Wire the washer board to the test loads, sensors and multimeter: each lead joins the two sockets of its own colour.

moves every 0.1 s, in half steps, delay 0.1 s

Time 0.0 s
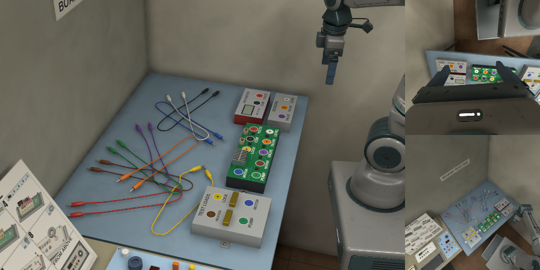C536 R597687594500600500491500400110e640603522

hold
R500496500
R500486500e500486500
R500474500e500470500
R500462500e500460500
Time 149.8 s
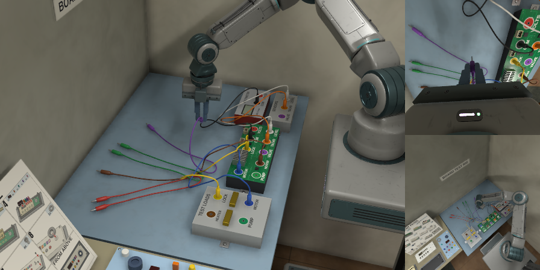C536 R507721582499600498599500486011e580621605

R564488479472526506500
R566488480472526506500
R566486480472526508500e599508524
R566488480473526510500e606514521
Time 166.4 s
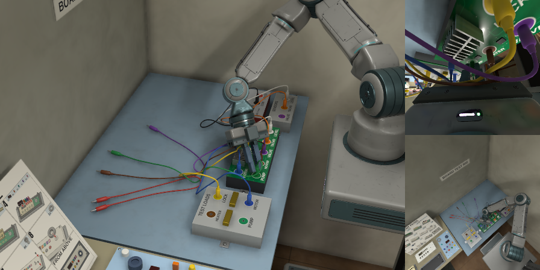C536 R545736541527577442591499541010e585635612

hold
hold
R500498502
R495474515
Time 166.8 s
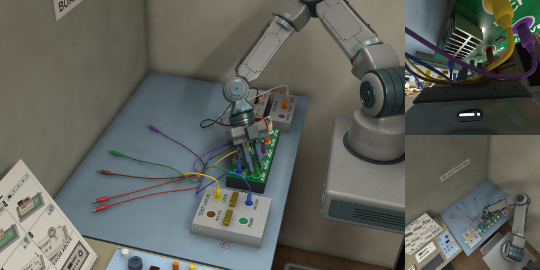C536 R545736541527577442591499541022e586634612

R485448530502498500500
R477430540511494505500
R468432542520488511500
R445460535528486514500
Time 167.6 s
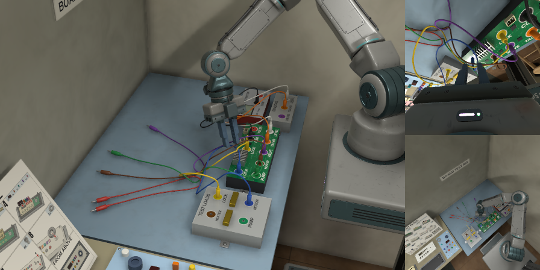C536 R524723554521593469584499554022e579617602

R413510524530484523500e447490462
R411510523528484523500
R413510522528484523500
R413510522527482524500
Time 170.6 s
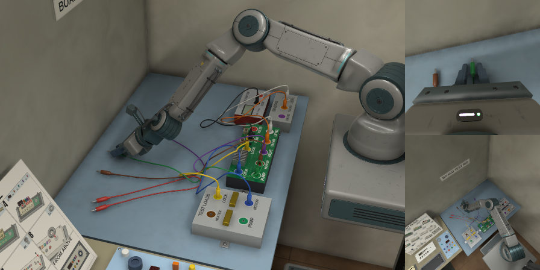C536 R439747576430564531540500592022e539647579

R500504500500500500478
hold
hold
hold
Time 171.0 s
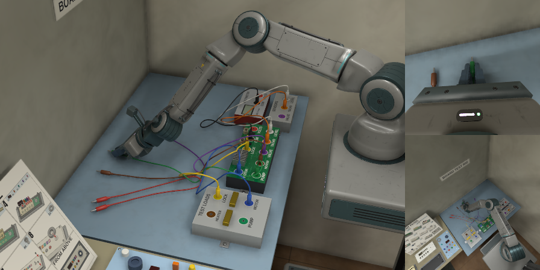C536 R440748576430564531540500592011e539648579

hold
R499504496
hold
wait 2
R501476496497500495500
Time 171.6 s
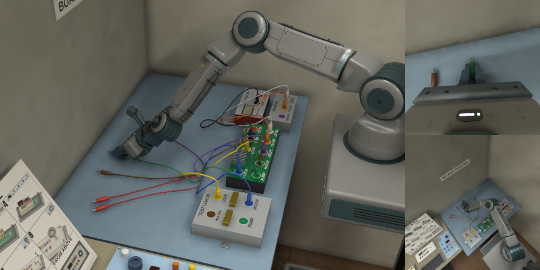C536 R439748576430564531540500592010e538648579

R504448493494502490500
R521426480492504482500e506408473
R543430462490506473500e511396461
R564444444487508468500e513400458
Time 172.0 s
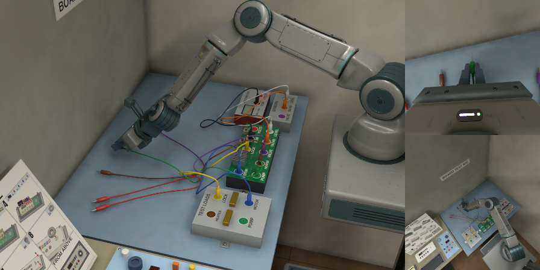C536 R441739574435570529541500591010e539636576

R576462433483510467500e514420464
R583474428483510466500e517438477
R583480428483508466500
R583480428481508467500
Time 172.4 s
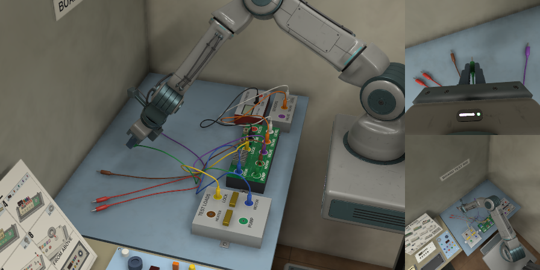C536 R456729561454585524547500588010e543618569

R583480428481508467500
R583480428481508467500e518486512
R582482428479510467500
R581482430479510467500
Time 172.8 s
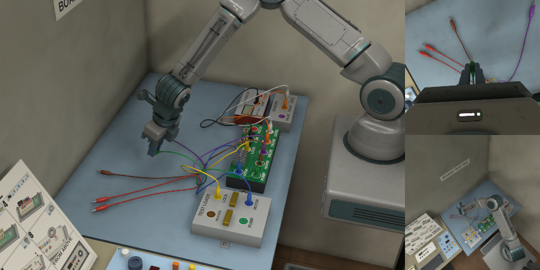C536 R474725545476596514553500585010e547612569

R581480430478508469500
R583482430478508469500
R581482432478508469500
R581484432476508468500e505514524
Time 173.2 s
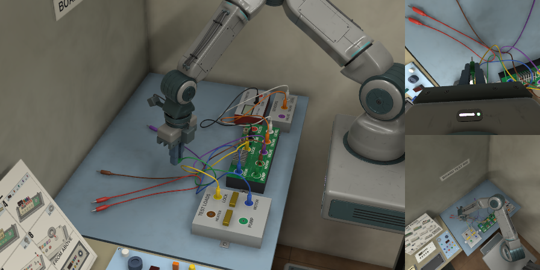C536 R491721531499600500558501581010e549610571

R580484434476510468500e505518526
R582484434476510470500e505520526
R580484434476508470500
R580484434476508470500
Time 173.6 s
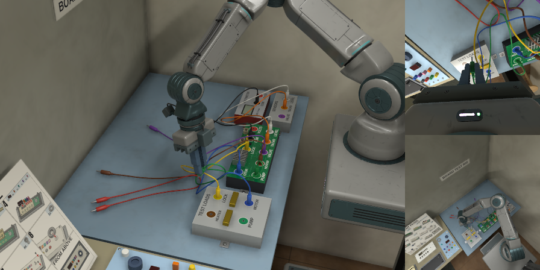C536 R507717516520596483564501577010e551613576

R580488434475508472500
R580498436475510474500
R575512441475510474500
R553540456480506479500
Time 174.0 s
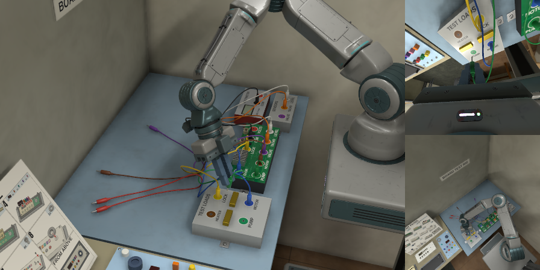C536 R525715502537586465569500573010e551618580

R528562475485504486500
R510562490
R502550498498502498500
R502528500
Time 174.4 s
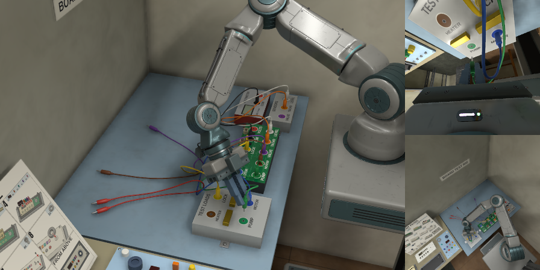C536 R532726496545577454571501570010e546632584

hold
hold
hold
R497508503497500497500
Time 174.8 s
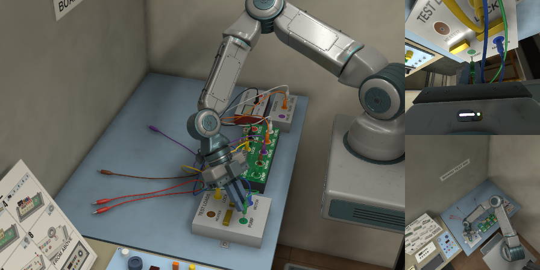C536 R532729496545577454572500570010e545634583

R497514505495500497500
R497514505497500497500
R498508502
R500508498
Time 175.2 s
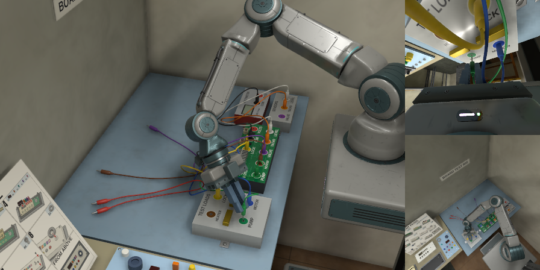C536 R532731497546575452572501570010e545637585

R500510500
hold
R500504502
hold
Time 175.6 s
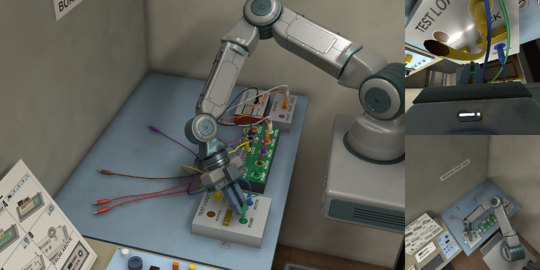C536 R532733496547574452572500570010e545639584

hold
hold
hold
hold
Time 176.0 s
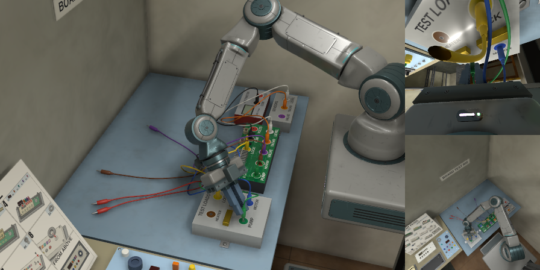C536 R532733496547574452572501570010e545639584

hold
R500510502
R500520500
R498526500
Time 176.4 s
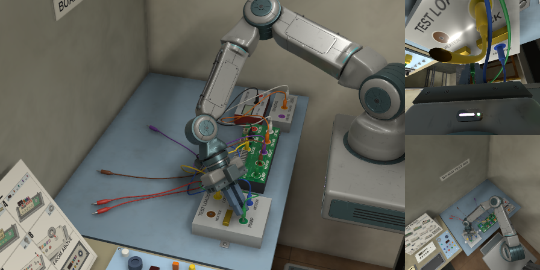C536 R532734496546574452572501570010e544639584

R498528502
R498524502
hold
hold
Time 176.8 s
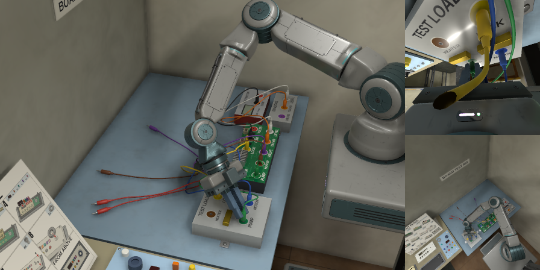C536 R532736496547573451571501570011e543642584

hold
hold
hold
R497504503
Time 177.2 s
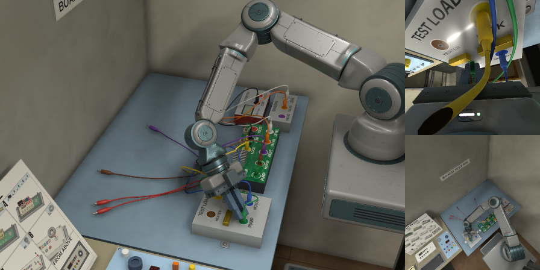C536 R532737496547574451571500570010e543642584

R497498503
R498496502
hold
hold
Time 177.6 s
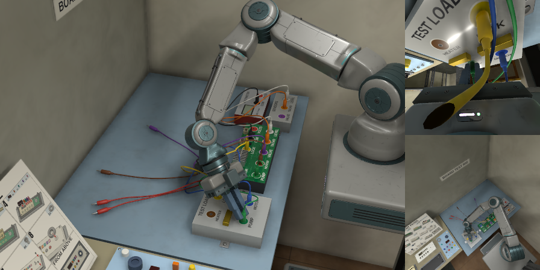C536 R532737496547574452571500570010e543641584

R497496503500500500512
hold
hold
hold
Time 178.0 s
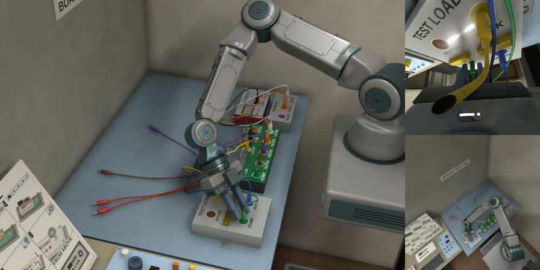C536 R532736496547575452571500570022e544641584

R495484505
R484458515
R476440523505500505500
R469434528515498516500e524426495
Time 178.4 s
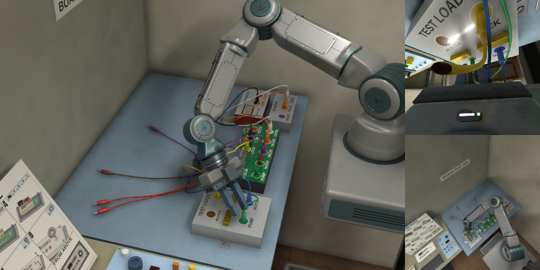C536 R530732498546575452572500570022e545638585

R465438529524496522500
R458450532527496526500
R452466532526496528500
R446478533526496528500
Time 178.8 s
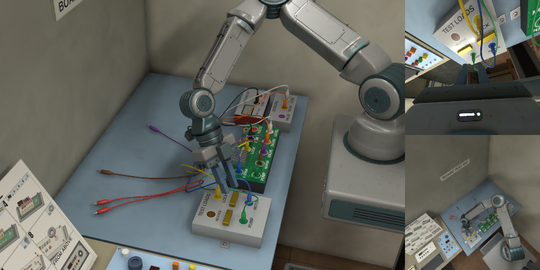C536 R523719504535587465570500571022e550620581

R441488534526496528500
R439496536526496528500
R435502537526494528500
R432504538526494528500
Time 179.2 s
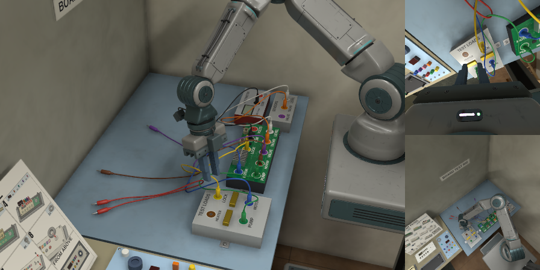C536 R510716512516597484568501574022e551608572

R430508538526492530500
R430510540526492530500
R427514541526492530500e484492460
R423516540524490530500
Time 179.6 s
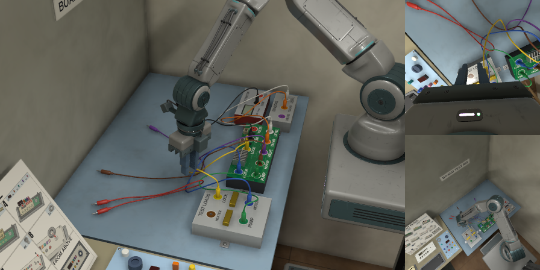C536 R495718520495600503563500577022e549603562

R421520544522488531500
R416520545522488531500
R413522548522486531500
R407524549520484531500e471532483
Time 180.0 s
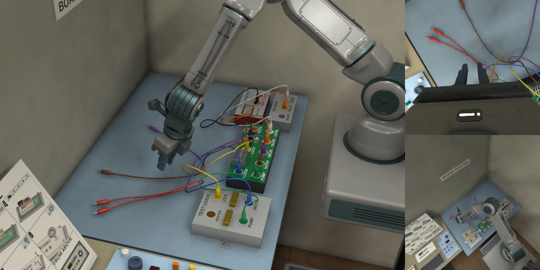C536 R478721529473594519557500582022e545604554

R404526553518482531500e470544497
R402526556516480530500e470552508
R400528556512478527500e471560520
R400530556511478525500e473568529
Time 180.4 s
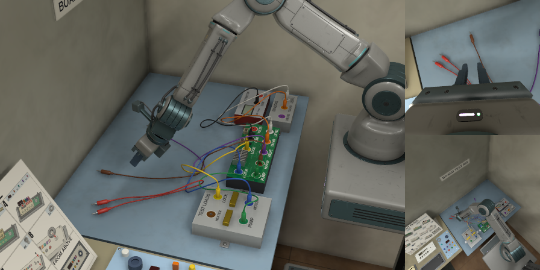C536 R458727540450583525545500589022e539612553

R408538553508478520500e476576536
R423548544507478516500
R448554532504484511500
R476556515501492506500
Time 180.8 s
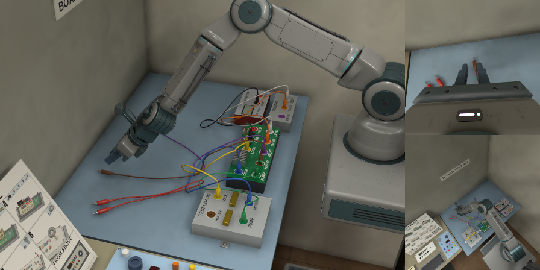C536 R438734551435573521530499595022e533627559

R495542505
R500520502
hold
hold
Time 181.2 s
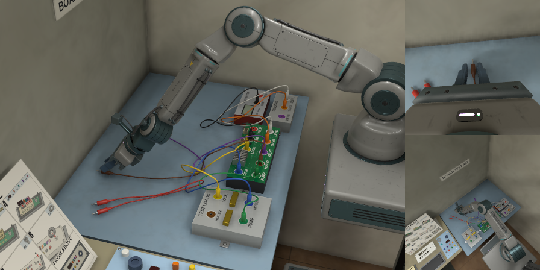C536 R435743553432571519526500596022e532636561

R502502500
R502510500
R500524500500498500500
R500532502
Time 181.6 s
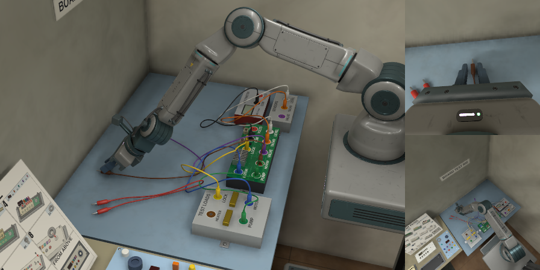C536 R435744553432571518526500597022e531637562

R500526502
R500514502
hold
R500504500500500500478
